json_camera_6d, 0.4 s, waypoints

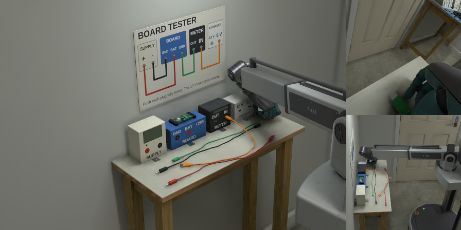R 373 13 2210, 8 81 58, 86 24 -45, 11, tips 17 27 104, 17 69 105, 7 37 87, -9 31 78, -18 32 70. Base. Camera 1041, -4 -89 -46
{"arm": {"position": [0.373, 0.013, 2.210], "rotation": [0.502, -0.533, 0.681, 0.861, 0.236, -0.451], "gripper": 0.011, "thumb": [0.017, 0.027, 0.104], "index": [0.017, 0.069, 0.105], "middle": [0.007, 0.037, 0.087], "ring": [-0.009, 0.031, 0.078], "little": [-0.018, 0.032, 0.070]}, "base": [0.000, 0.000, 0.000]}

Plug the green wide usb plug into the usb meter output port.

{"arm": {"position": [0.374, 0.019, 2.213], "rotation": [0.512, -0.530, 0.676, 0.855, 0.239, -0.460], "gripper": 0.010, "thumb": [0.017, 0.029, 0.104], "index": [0.018, 0.068, 0.106], "middle": [0.007, 0.036, 0.086], "ring": [-0.009, 0.031, 0.078], "little": [-0.018, 0.032, 0.070]}, "base": [0.000, 0.000, 0.000]}
